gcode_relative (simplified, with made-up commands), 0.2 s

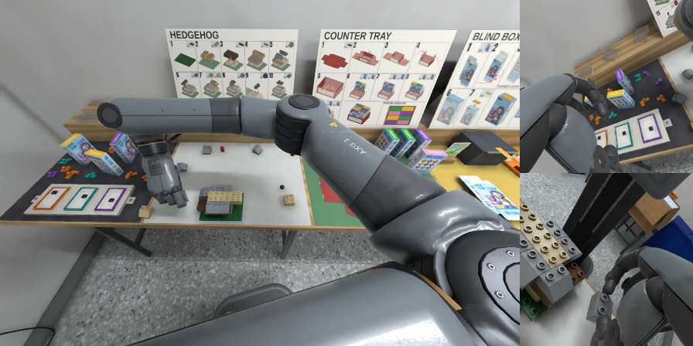R 432 138 68, 2 2 -100, -100 -5 -2, 14, tips 17 24 108, 26 66 109, 6 44 70, -13 41 62. L 399 387 303, 1 -1 -100, -100 -2 -1, 22, tips 18 -20 107, 26 -73 109, 6 -44 75, -13 -40 67. Head -14 51. Camera 124 -18 492, 61 -16 -77, -24 -97 0

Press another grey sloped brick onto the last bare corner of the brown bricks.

T1 G91 G1 X-13.1 Y-20.7 Z19.5 A0.9 B-6.3 C-11.9 S0.0
T1 M100 (thumb) -0.2 1.1 -0.9
T1 M100 (index) -1.0 -1.0 -0.8
T1 M100 (middle) 0.0 0.0 -1.1
T2 G91 G1 X0.0 Y0.0 Z0.0 A0.0 B0.0 C0.0 S22.4
